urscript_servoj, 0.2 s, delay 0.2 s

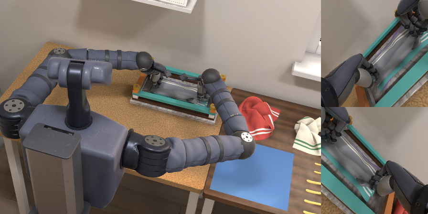R joints 70 53 -67 92 -118 61 -154, 640 -277 835, 4 0 -100, 97 22 4, 0, tips 15 33 122, 21 45 124, 5 44 124, -13 47 122, -28 49 110. L joints 88 5 -92 73 55 -67 62, 637 -89 836, 3 1 -100, -97 25 -3, 0, tips 14 -41 121, 21 -46 124, 2 -46 125, -13 -47 122, -28 -49 110. Torso joints 557. Base. Camera -839 -427 2144, 71 15 -69, 28 -96 8
servoj([1.2202, 0.9292, -1.1658, 1.6067, -2.0650, 1.0726, -2.6855]) # right
rq_move(255) # right
set_thumb([0.015, 0.033, 0.122]) # right
set_index([0.021, 0.045, 0.124]) # right
set_middle([0.005, 0.044, 0.124]) # right
set_ring([-0.013, 0.047, 0.122]) # right
set_little([-0.028, 0.049, 0.110]) # right
servoj([1.5317, 0.0787, -1.6062, 1.2709, 0.9538, -1.1653, 1.0789]) # left
rq_move(255) # left
set_thumb([0.014, -0.041, 0.121]) # left
set_index([0.021, -0.046, 0.124]) # left
set_middle([0.002, -0.046, 0.125]) # left
set_ring([-0.013, -0.047, 0.122]) # left
set_little([-0.028, -0.049, 0.110]) # left
set_torso([0.557])
set_base([0.000, 0.000, 0.0000])

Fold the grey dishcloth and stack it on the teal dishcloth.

servoj([1.2227, 0.9333, -1.1645, 1.6183, -2.0703, 1.0819, -2.6694]) # right
rq_move(197) # right
set_thumb([0.015, 0.026, 0.124]) # right
set_index([0.021, 0.067, 0.125]) # right
set_middle([0.004, 0.064, 0.125]) # right
set_ring([-0.013, 0.066, 0.122]) # right
set_little([-0.028, 0.070, 0.110]) # right
servoj([1.5351, 0.0819, -1.6040, 1.2800, 0.9551, -1.1718, 1.0819]) # left
rq_move(199) # left
set_thumb([0.015, -0.025, 0.124]) # left
set_index([0.021, -0.067, 0.126]) # left
set_middle([0.004, -0.064, 0.125]) # left
set_ring([-0.012, -0.065, 0.122]) # left
set_little([-0.028, -0.069, 0.110]) # left
set_base([0.000, 0.000, 0.0004])
